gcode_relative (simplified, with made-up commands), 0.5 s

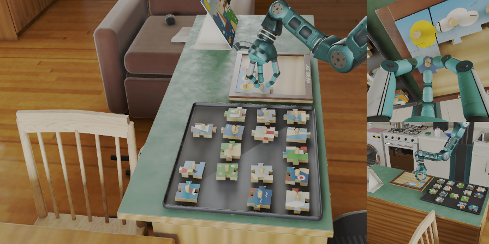R 418 -305 48, 0 0 -100, -85 -52 0, 22, tips 0 -19 152, 17 10 152, -17 10 152. Base. Camera 618 1096 879, 5 -82 -57, -100 0 -7

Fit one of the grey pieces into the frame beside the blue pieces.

G91 G1 X6.7 Y64.5 Z19.0 A-0.4 B-0.2 C5.1 S22.1
